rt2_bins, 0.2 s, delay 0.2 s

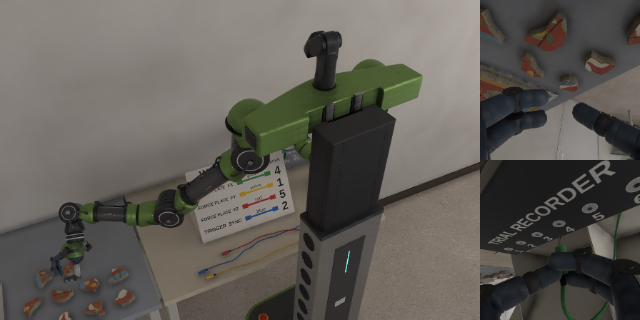R 508 -20 102, -55 50 -67, -67 -74 -1, 0, tips 0 -7 128, 12 -2 128, -12 12 132. L 289 871 135, -14 60 -79, -93 -36 -11, 23, tips 0 21 130, 12 -19 131, -12 -19 131. Base. Camera -890 757 1487, 68 -35 -65, -48 -88 -3

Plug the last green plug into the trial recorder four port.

0 129 128 125 128 128 128 255 128 128 128 128 128 128 128 128 128 128 128 128 128 128 128 210 128 128 128 128 128 128 128 128 128 128 128 128
